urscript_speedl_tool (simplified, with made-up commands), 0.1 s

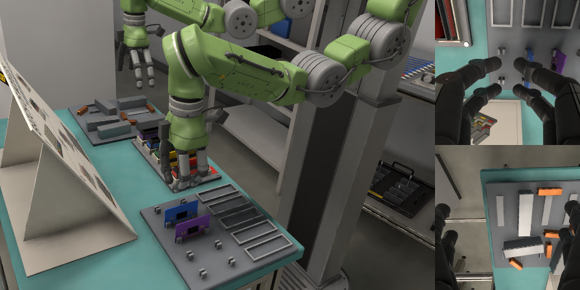R -202 445 1122, 0 100 0, 54 0 -84, 126, tips 18 -74 147, 18 74 147, -18 74 147, -18 -74 147. L -26 456 632, 0 100 1, 53 1 -85, 13, tips 18 14 146, 18 -15 147, -18 -15 147, -18 15 147. Base. Camera 542, 5 51 86, 100 -10 0

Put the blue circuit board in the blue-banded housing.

right: speedl(in_tool([0.000, 0.000, 0.000, 0.00, 0.00, 0.00]), a=5)
right: rq_move(0)
right: set_thumb([0.000, 0.000, 0.000])
right: set_index([0.000, 0.000, 0.000])
right: set_middle([0.000, 0.000, 0.000])
right: set_ring([0.000, 0.000, 0.000])
left: speedl(in_tool([-0.038, 0.096, 0.022, 0.00, 0.00, 0.00]), a=5)
left: rq_move(229)
left: set_thumb([0.000, 0.000, 0.000])
left: set_index([0.000, 0.000, 0.000])
left: set_middle([0.000, 0.000, 0.000])
left: set_ring([0.000, 0.000, 0.000])
set_base([0.000, 0.000, 0.00])
